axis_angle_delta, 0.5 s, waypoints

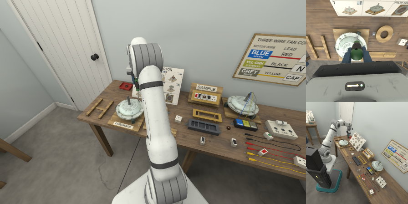R 646 -213 229, 1 0 -100, -71 -70 0, 31. Base. Head -35 43. Camera -8 103 706, 60 -42 -68, -57 -82 0

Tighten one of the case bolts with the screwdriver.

position: -0.1 0.2 0.1; rotation: -0.01 0.00 1.00 69.0; gripper: 2.2
base: 0.0 0.0 0.0
